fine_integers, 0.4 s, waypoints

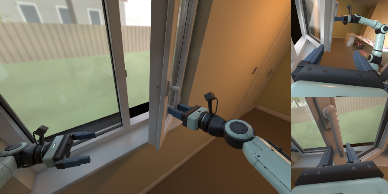R 444 -14 1355, 61 77 -17, 78 -62 0, 42. L 244 284 1275, 42 -90 -7, -91 -43 1, 94. Camera 41 21 1642, 84 20 -51, 23 -97 0
44422,-1418,135548,-18511,-8883,-15493,4184,24365,28439,127519,15874,-10016,14767,9400

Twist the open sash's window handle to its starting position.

41665,-5370,135390,-18407,-8894,-15586,5684,24515,28393,127522,15879,-10016,14757,9400
